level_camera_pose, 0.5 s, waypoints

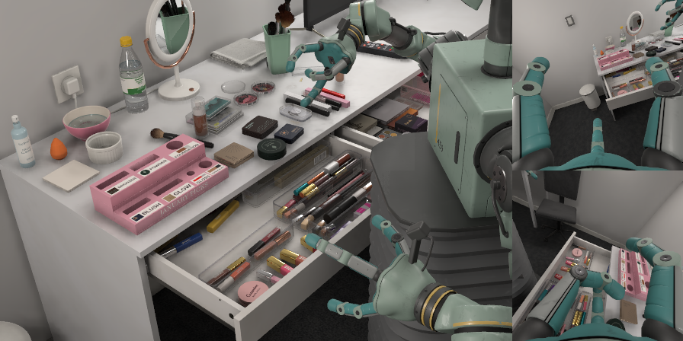R 68 693 1365, -58 29 -76, -76 14 64, 75, tips 0 27 100, 47 27 147, -47 27 147. L 85 695 810, -66 7 75, 72 -22 66, 142, tips 0 82 147, 71 -41 147, -71 -41 147. Base. Camera 953, -4 55 83, 100 6 0
R517673591442529424424514564075t500500500i500500500m500500500 L521674453434507575572478566142t500500500i500500500m500500500 B500500500

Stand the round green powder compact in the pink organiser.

R514682601442545432420487559076t500501502
